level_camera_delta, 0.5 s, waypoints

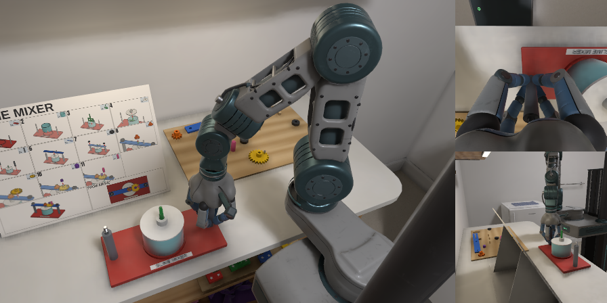R 0 688 523, -1 100 0, -94 -1 35, 13, tips 0 -16 156, 16 0 156, 0 16 156, -16 0 156. Base. Camera 736, 4 66 75, 100 -6 0

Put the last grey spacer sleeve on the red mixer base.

R500504500500500500487t500502499i496500498m500496498r503500498 B500500500
